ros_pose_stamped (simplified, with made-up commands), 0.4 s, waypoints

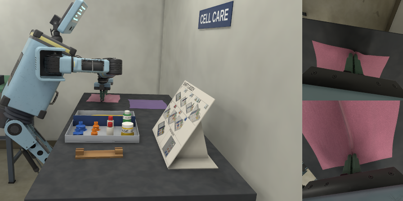R 415 31 14, 0 0 -100, 92 -39 0, 2. L 500 223 14, 0 -1 -100, 91 -41 0, 2. Base. Camera -142 -1823 462, 44 87 -22, 89 -44 5
right_pose: {position: {x: 0.4150, y: 0.0308, z: 0.0135}, orientation: {x: -0.834, y: -0.551, z: 0.002, w: 0.000}}
right_gripper: {position: 0.0023}
left_pose: {position: {x: 0.4995, y: 0.2227, z: 0.0137}, orientation: {x: 0.839, y: 0.544, z: -0.003, w: 0.004}}
left_gripper: {position: 0.0025}
base: {forward: 0.0000, left: 0.0000, turn_left: 0.000}

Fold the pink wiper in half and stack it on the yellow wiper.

right_pose: {position: {x: 0.4143, y: 0.0303, z: 0.0280}, orientation: {x: -0.835, y: -0.551, z: 0.004, w: 0.001}}
right_gripper: {position: 0.0031}
left_pose: {position: {x: 0.4994, y: 0.2233, z: 0.0281}, orientation: {x: 0.839, y: 0.544, z: -0.005, w: 0.002}}
left_gripper: {position: 0.0032}
base: {forward: -0.0001, left: -0.0002, turn_left: 0.000}
